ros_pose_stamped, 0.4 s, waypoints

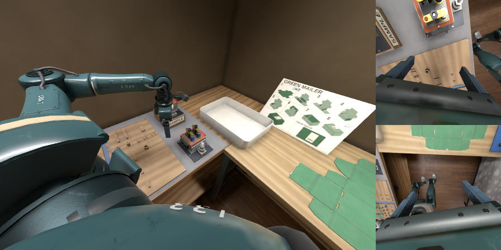R 367 -310 493, 0 0 -100, 0 -100 0, 110. L 376 386 192, 0 0 -100, -73 -69 0, 110. Base. Head 38 42. Camera 95 52 581, 58 46 -67, 62 -79 0
right_pose: {position: {x: 0.3672, y: -0.3099, z: 0.4930}, orientation: {x: -1.000, y: 0.001, z: 0.000, w: 0.000}}
right_gripper: {position: 0.1100}
left_pose: {position: {x: 0.3759, y: 0.3857, z: 0.1916}, orientation: {x: -0.918, y: 0.396, z: -0.001, w: 0.001}}
left_gripper: {position: 0.1100}
base: {forward: 0.0000, left: 0.0000, turn_left: 0.000}
head: {pan: 0.664, tilt: 0.734}

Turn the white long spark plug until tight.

right_pose: {position: {x: 0.3673, y: -0.3101, z: 0.4930}, orientation: {x: -1.000, y: 0.001, z: 0.000, w: 0.000}}
left_pose: {position: {x: 0.3748, y: 0.3882, z: 0.1932}, orientation: {x: -0.921, y: 0.389, z: 0.001, w: 0.002}}
base: {forward: -0.0001, left: 0.0000, turn_left: 0.000}
head: {pan: 0.662, tilt: 0.733}
